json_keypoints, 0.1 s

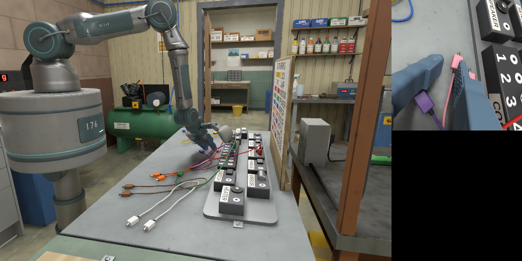R 570 296 881, 33 64 -69, 94 -28 18, 22. Base. Camera 735 -749 1237, -22 94 -25, 97 22 -2
{"arm": {"points": [531.3, 218.7, 964.4, 550.4, 301.7, 877.2, 590.4, 289.8, 884.9]}, "base": [0.0, 0.0, 0.000]}

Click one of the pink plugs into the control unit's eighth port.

{"arm": {"points": [531.1, 217.6, 981.1, 548.8, 299.4, 892.2, 591.3, 287.3, 900.9]}, "base": [0.2, 0.0, 0.000]}
